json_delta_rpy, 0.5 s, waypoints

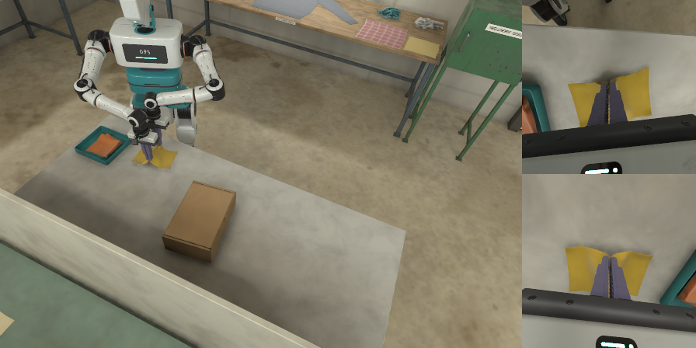R 499 21 57, -4 2 -100, -26 -97 0, 4. L 395 49 58, 5 -1 -100, 26 97 0, 4. Base. Camera 1690 448 1327, -65 7 -75, 3 100 7

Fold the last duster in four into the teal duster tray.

{"right": {"position": {"x": 0.4, "y": -0.3, "z": 39.3}, "rotation": {"roll": 0.0, "pitch": 0.3, "yaw": -0.1}, "grip": 0.02}, "left": {"position": {"x": -0.1, "y": -0.5, "z": 39.1}, "rotation": {"roll": 0.1, "pitch": 0.4, "yaw": 0.1}, "grip": 0.02}}
